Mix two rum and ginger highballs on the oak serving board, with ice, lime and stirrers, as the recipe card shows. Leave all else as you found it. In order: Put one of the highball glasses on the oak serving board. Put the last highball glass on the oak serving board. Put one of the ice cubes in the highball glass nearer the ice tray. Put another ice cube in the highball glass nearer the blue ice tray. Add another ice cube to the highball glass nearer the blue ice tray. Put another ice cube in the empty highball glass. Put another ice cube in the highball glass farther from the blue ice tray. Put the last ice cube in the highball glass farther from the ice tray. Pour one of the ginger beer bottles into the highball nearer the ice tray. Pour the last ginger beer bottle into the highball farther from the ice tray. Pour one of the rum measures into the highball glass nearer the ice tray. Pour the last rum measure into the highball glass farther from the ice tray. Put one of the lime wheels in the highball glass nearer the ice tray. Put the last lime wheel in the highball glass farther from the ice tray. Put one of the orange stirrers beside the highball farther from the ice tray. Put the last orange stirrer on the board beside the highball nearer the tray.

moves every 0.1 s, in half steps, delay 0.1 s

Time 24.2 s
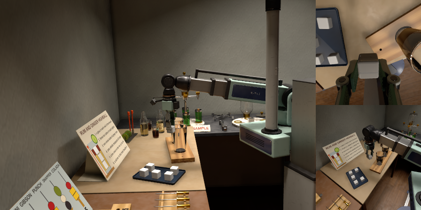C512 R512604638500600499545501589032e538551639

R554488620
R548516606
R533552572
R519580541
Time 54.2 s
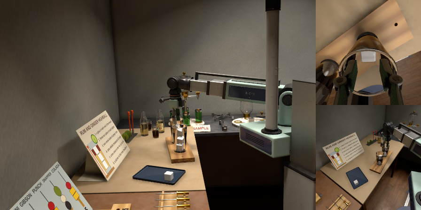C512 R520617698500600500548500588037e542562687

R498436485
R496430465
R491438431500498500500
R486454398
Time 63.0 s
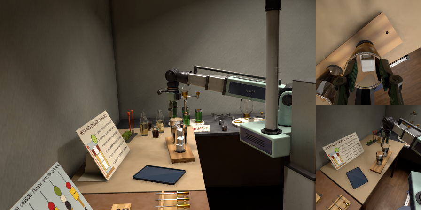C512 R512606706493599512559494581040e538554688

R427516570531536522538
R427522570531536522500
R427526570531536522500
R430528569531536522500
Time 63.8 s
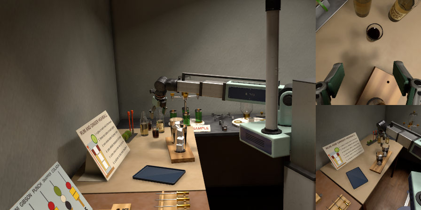C512 R490613727484587547586489549078e521567690

R434536568531536522500
R434536568531536522500
R437538567531536522500
R439538566529534521500
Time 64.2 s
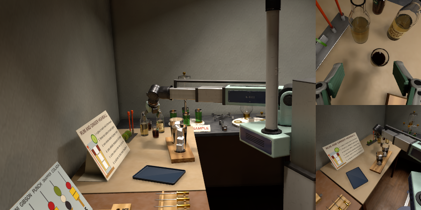C512 R479620740487574566596494526078e509578692

R447538560524528517500
R458534552517520513500
R473524536
hold
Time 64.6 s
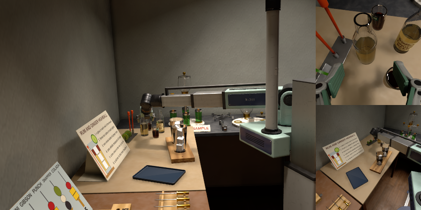C512 R472625748490565575599499514078e500587696

R496504507502502501500
hold
hold
hold
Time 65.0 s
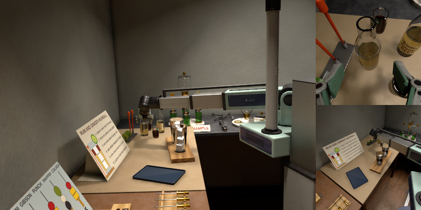C512 R470626749491564576599500512078e499588696

R499514512
R496530528
R494550550
R491562566
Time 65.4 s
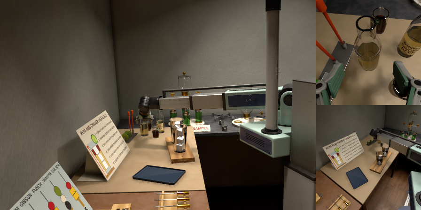C512 R470629752491564576599500512078e498591699

R491560566
R494550557
R496530536
hold
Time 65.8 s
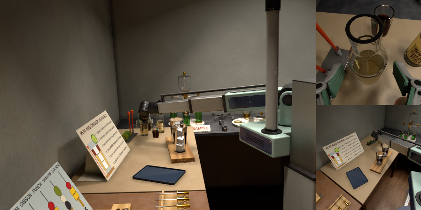C512 R469638762491564576599500512078e496598708

R500506506
R499502502500500500460
R500502500
hold
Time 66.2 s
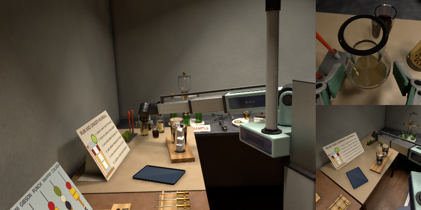C512 R469639763491564576599500512078e496599709

hold
hold
hold
hold
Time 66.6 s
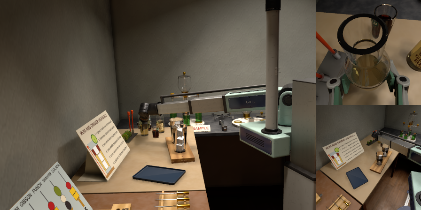C512 R469639763491564576599500512051e496599709

hold
R499480498
R499462489
R498444458
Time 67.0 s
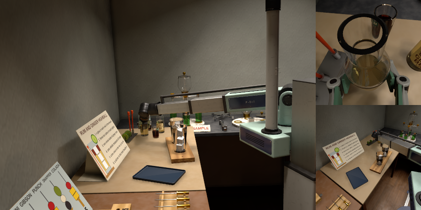C512 R469638763491564576599500512051e496597708

R498438422498502501500
R499442389493506504500
R501452369484512506500
R507462362474520509500
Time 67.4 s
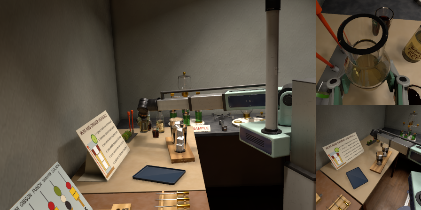C512 R468629750491566574599501510051e496588696

R510470359468524511500
R514474358463528512500
R519476358461528512500
R523480357459530511500
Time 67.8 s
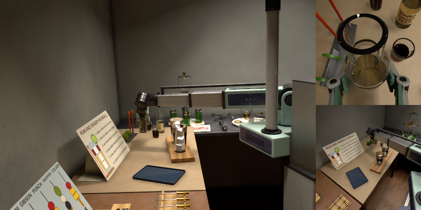C512 R470624728496578563600508497051e496578683

R527482358459530513500
R530484357459530513500
R533484358459530513500
R537486359459530511500
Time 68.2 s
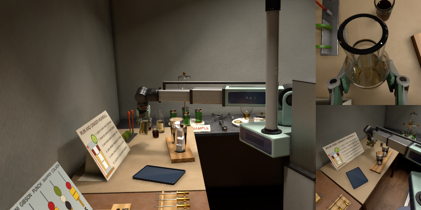C512 R474621705499589545597512478051e500570672

R540486362459530511500
R545488361459530513500
R549488362459530513500
R553490363459530513500
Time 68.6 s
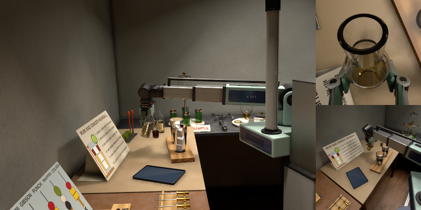C512 R481619681497598522590512458051e507565663

R556490366459528513500
R560490367459528513500
R565490371459528513500
R570492375461528512500
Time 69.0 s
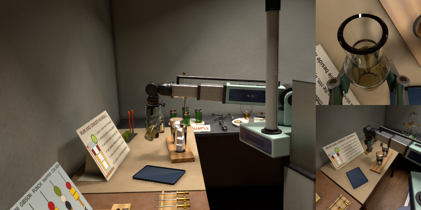C512 R491618659492600501582507443051e520563654

R572496383466526511500
R567500407473520507500
R556502431482512505500
R537502461
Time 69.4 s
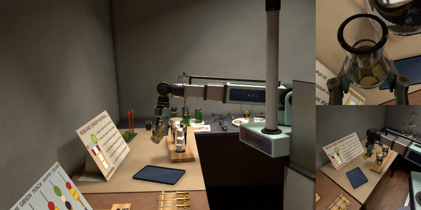C512 R500618644487598488575502433051e534564647

R520500481
hold
hold
hold
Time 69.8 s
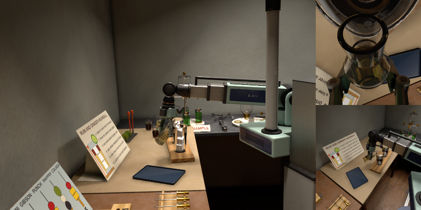C512 R504618641486598485574500432051e536565646

R498496499494500505500
R497492497486500511500
R497486497477500520500
R497480495471500527500
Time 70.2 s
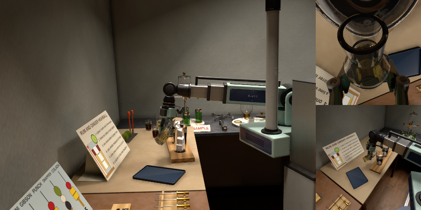C512 R503617640483597481574500432051e539565648

R497476495471502529500
R497476497471502527500
R499480498475500522500
R500482500480500519500
